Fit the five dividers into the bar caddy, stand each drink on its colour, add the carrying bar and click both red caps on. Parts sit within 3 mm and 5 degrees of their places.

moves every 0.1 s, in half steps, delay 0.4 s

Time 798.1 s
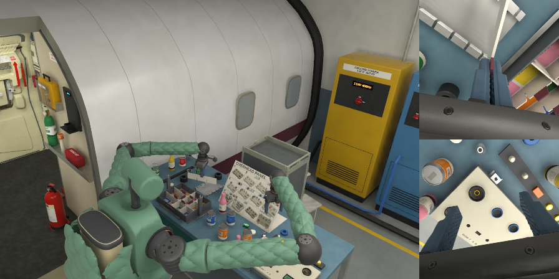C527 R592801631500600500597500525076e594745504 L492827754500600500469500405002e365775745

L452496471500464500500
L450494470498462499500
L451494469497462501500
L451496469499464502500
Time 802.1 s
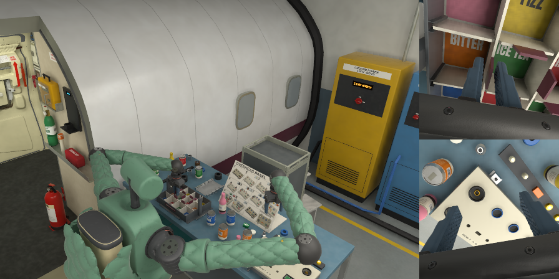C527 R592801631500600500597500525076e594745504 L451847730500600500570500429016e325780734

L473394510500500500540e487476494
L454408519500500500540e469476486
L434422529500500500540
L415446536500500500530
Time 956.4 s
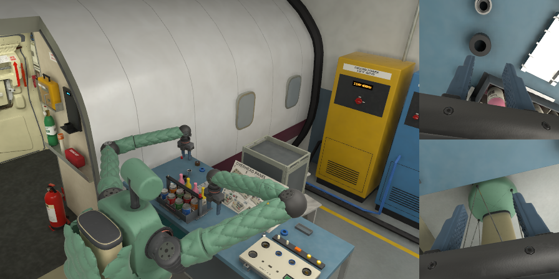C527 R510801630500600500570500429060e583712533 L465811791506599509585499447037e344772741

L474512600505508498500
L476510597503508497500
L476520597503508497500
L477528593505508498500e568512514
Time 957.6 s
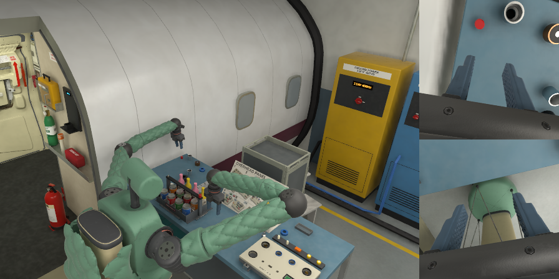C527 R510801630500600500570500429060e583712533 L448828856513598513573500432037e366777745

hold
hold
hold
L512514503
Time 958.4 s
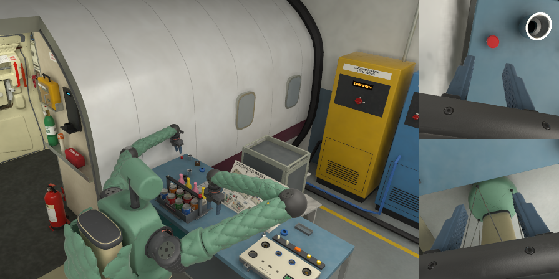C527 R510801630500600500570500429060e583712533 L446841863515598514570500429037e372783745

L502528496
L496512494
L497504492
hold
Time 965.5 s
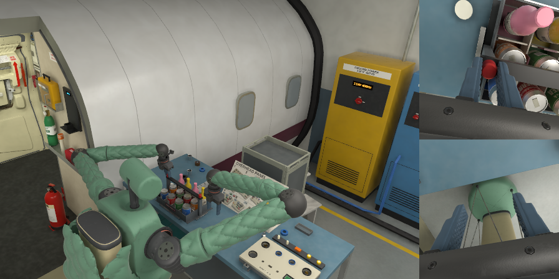C527 R510801630500600500570500429060e583712533 L437821745515598516570500429020e304776723

L500496496
L500494496
hold
hold
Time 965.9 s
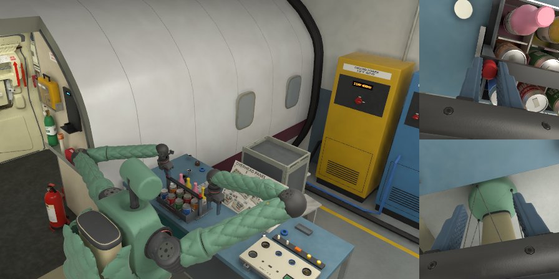C527 R510801630500600500570500429060e583712533 L437821745515598515570500429019e304776723

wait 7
L499496497500500500500
hold
hold
hold
L500496496500500500510
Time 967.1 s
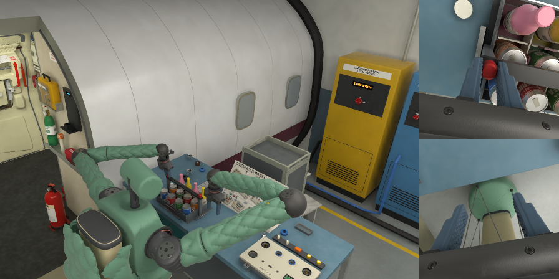C527 R510801630500600500570500429060e583712533 L437821745515598515570500429019e304776723

hold
hold
hold
L501490498
L501470498
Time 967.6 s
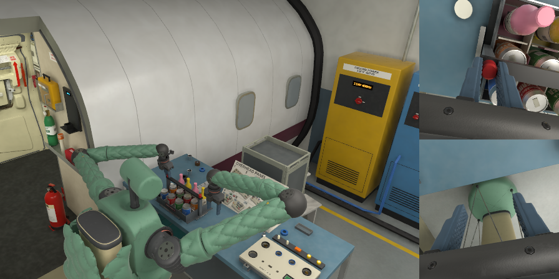C527 R510801630500600500570500429060e583712533 L437821745515598515570500429021e304776723

L494450499498500504500
L478434505495500506500
L461428513491500509500
L444434521489500510500
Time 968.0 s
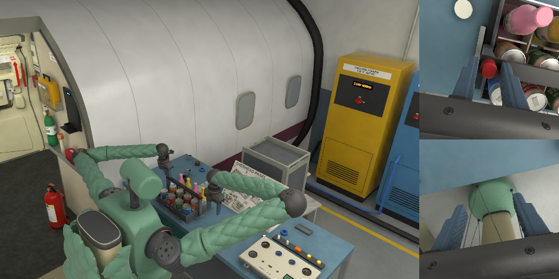C527 R510801630500600500570500429060e583712533 L437820745515598515570500429029e304776723

L437440526488500512531
L435446527488500512500
L444452523491500511500
L455462517493500510500
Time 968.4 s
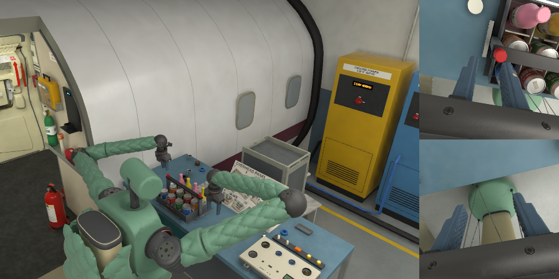C527 R510801630500600500570500429060e583712533 L431806748510599510570500429029e303774722

L473474510495500506500
L487486505
hold
hold
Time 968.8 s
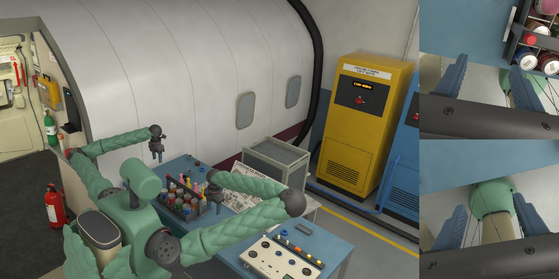C527 R510801630500600500570500429060e583712533 L418796754502600502570500429060e299773720

hold
L500496496
hold
hold
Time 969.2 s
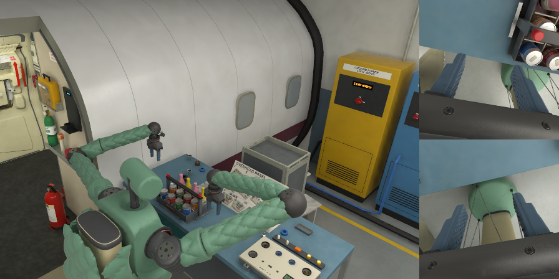C527 R510801630500600500570500429060e583712533 L415794755500600500570500429060e299773719

hold
hold
hold
hold
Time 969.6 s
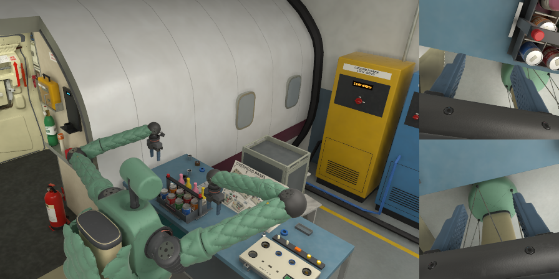C527 R510801630500600500570500429060e583712533 L415794755500600500570500429060e299773719

hold
hold
hold
hold
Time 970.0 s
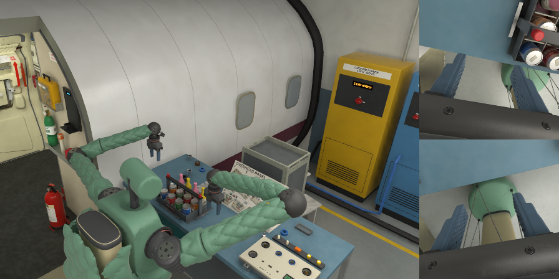C527 R510801630500600500570500429060e583712533 L415794755500600500570500429060e299773719

done
